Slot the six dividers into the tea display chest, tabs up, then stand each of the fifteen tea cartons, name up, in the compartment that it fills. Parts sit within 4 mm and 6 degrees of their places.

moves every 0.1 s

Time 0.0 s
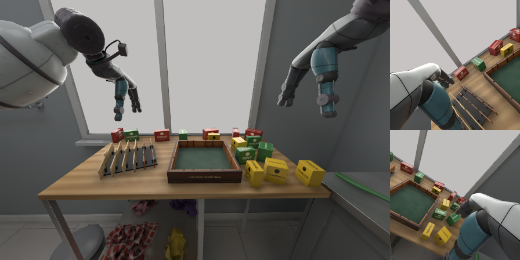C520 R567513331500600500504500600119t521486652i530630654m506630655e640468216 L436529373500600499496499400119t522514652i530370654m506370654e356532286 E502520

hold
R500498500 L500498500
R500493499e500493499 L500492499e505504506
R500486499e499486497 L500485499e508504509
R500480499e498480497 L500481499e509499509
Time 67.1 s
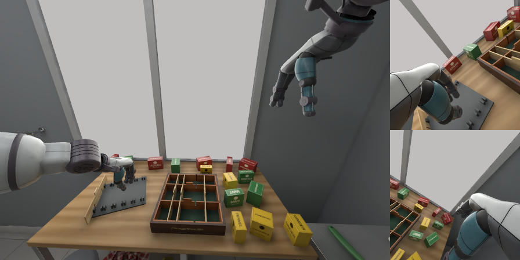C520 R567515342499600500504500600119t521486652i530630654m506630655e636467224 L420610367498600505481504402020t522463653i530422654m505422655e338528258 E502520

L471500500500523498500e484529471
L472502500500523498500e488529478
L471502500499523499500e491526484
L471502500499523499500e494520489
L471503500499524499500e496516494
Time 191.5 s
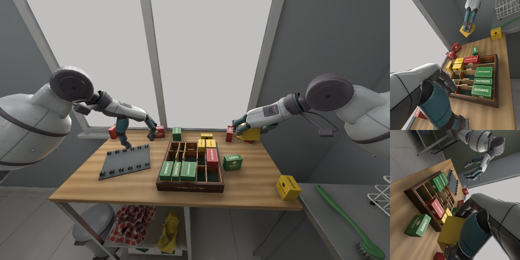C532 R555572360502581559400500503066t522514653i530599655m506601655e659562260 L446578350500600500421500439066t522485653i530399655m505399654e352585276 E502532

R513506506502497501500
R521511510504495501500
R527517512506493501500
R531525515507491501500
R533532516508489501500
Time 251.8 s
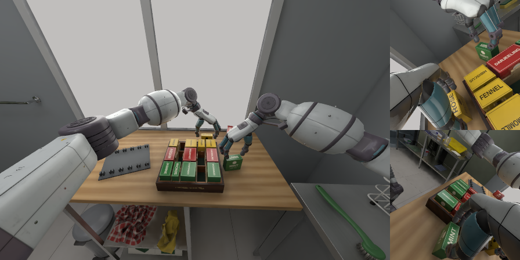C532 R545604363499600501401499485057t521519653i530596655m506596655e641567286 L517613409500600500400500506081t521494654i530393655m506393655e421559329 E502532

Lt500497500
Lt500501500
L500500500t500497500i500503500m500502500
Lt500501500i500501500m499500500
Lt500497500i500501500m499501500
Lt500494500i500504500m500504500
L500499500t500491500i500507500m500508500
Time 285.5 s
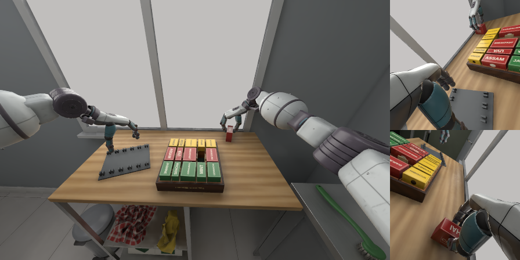C532 R556611427500600501404500526030t522532653i530583654m505583655e605562315 L417595370500600499446499416104t521505653i530380654m506380654e335539257 E502532

hold
hold
hold
hold
R500494500 L500500500
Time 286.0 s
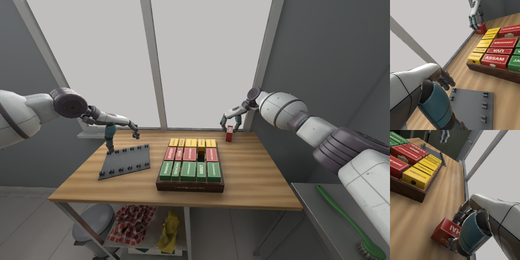C532 R556611427500600501404500526030t522532653i530583654m505583655e605562315 L417595370499600499447499415104t521505653i530380654m506380654e335539258 E502532

R500486499
R497471495
R492458490500499500500
R484451480500497501500e515480494
R477455470500496501500
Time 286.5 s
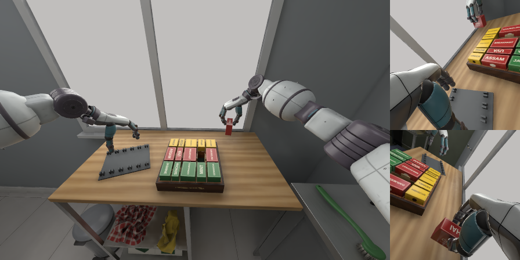C532 R551593421500600501403499524030t522532653i530583654m505583655e609556314 L417596370499600499447499415104t521505653i530380654m506380654e335539258 E502532

R472468463500496500500
R469483459499496500500
R467493458499495501500e518504488 L500500500
R467498459499495502500e515504490
R467500459499495501500e512504491
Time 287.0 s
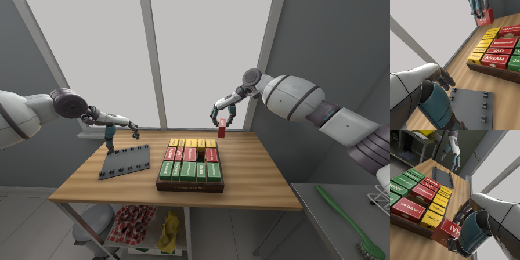C532 R534586400500600502401499516030t522532653i530583654m505583655e619555307 L417596370499600499447499415104t521505653i530380654m506380654e335539257 E502532

R466501458499495501500e509505493
R467501458499495501500e508505494
R467502458499495501500e506506495
R467503459499495501500e503506497
R467503460499495501500e502504498
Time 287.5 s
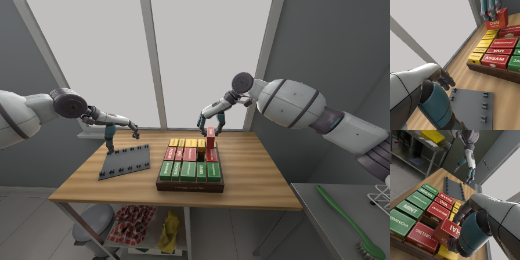C532 R516587378499600502400499507030t522532653i530583654m505583655e623557304 L417596370499600499447499415104t521505653i530380654m506380654e335539258 E502532

R471505463499495501500t500515497m501494498e501505499
R476504469499496501500e500505499
R484503480e499503500
R492502490499499501500
R497501497
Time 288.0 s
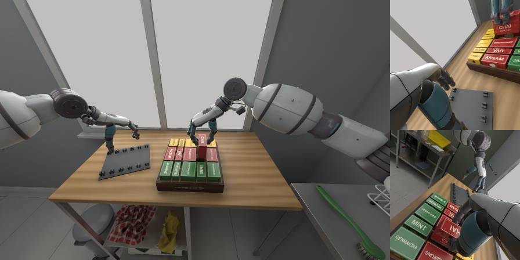C532 R507588366498600501400498503030t521532653i530583654m506583655e623559304 L417596370499600499447499415104t521505653i530380654m506380654e335539258 E502532

hold
hold
hold
R500503499
R499506499
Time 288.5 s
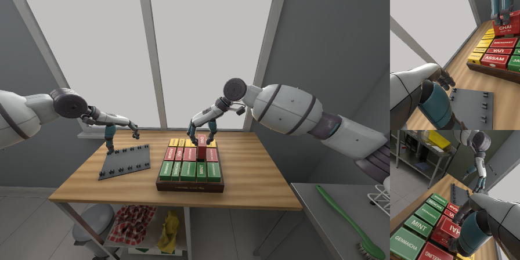C532 R507589366498600501400498502030t521532653i530583654m506583655e623559304 L417596370499600499447499415104t521505653i530380654m506380654e335539258 E502532

R499507500500501500500
R499507500
R500510500
R500513500
R500515500
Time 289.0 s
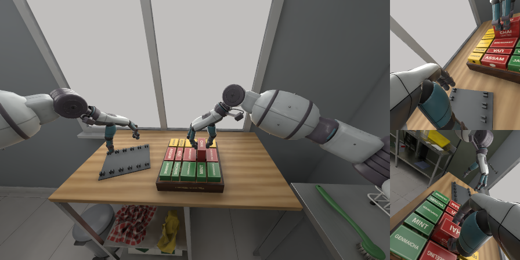C532 R507595366498600501400498503030t521532653i530583654m506583655e623562304 L417596370499600499447499415104t521505653i530380654m506380654e335539258 E502532

R500515500
R500513500
R500515500500500499500
R499516501e501503499
R498515501e501502499
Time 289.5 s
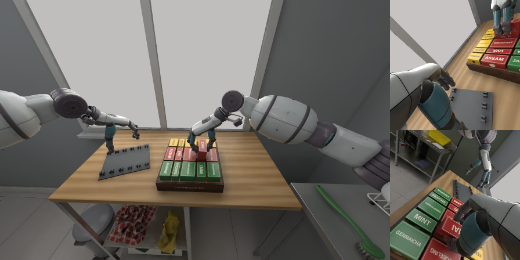C532 R507600366498600501400498503031t521531653i530582654m506582654e623564303 L417596370499600499447499415104t521505653i530380654m506380654e335539258 E502532

R499515500
R499514500
R500511500
Rt503517496i500493498
hold
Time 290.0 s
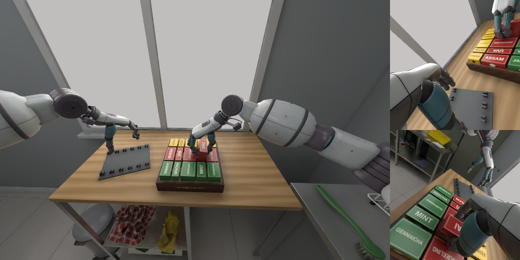C532 R507603366498600501400498503031t521531653i530582654m506582654e624566303 L417596370499600499447499415104t521505653i530380654m506380654e335539258 E502532

hold
R499500500
R499495500
R499487500
R500479501
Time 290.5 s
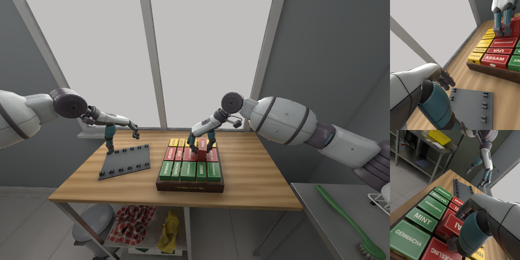C532 R507601366499600501400499503031t522532653i530583654m506583655e623565303 L417596370499600499447499415104t521505653i530380654m506380654e335539257 E502532

R500481500
R500488500
R500495500
hold
hold
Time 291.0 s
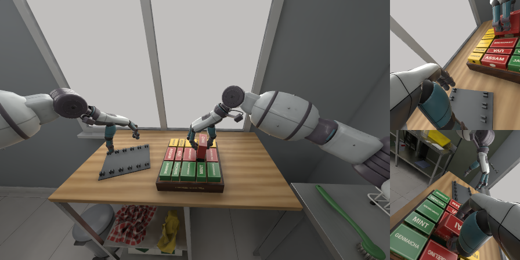C532 R507595366499600501400499503031t522532653i530583654m506583655e623562304 L417596370499600499447499415104t521505653i530380654m506380654e335539257 E502532

hold
R502499499500501500500
R506498499500503500500
R516496498500506499500e513492491
R526495497500508498500
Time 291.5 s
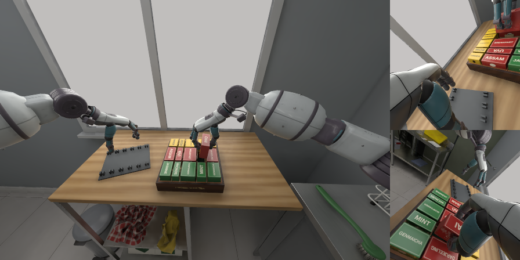C532 R511594365500600501400500509031t522532653i530583654m506583655e626561302 L417596370499600499447499415104t521505653i530380654m506380654e335539257 E502532

R536494496500511497500
R541496495500514497500
R544497496499515496500e529491473
R544499495499515496500e528489472
R544499496499515496500e526491472
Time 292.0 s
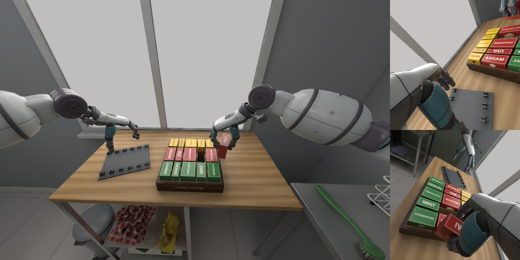C532 R534593363506600499406506535031t522532653i530583654m506583655e640557289 L417596370499600499447499415104t521505653i530380654m506380654e335539258 E502532

R543501496499515497500e524493472
R541504496498514497500e521494474
R537509496498512497500
R526521497499509498500
R515534499500505498500
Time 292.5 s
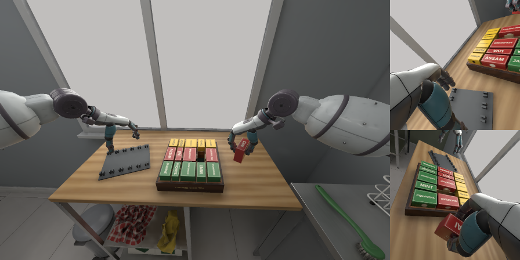C532 R552599361510599495416511554031t522532653i530583654m506583655e651555275 L417596370499600499447499415104t521505653i530380654m506380654e335539258 E502532

R506541500
R502539500e501511496
R500528500500500500500
R500515500
hold
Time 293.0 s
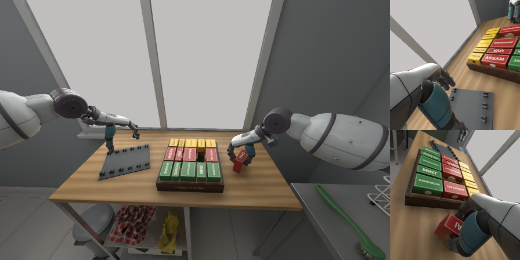C532 R553614361510599495417511554031t522532653i530583654m506583655e652561273 L417596370499600499447499415104t521505653i530380654m506380654e335539258 E502532

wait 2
R500500500
hold
R500501500
R500502500
R500505500
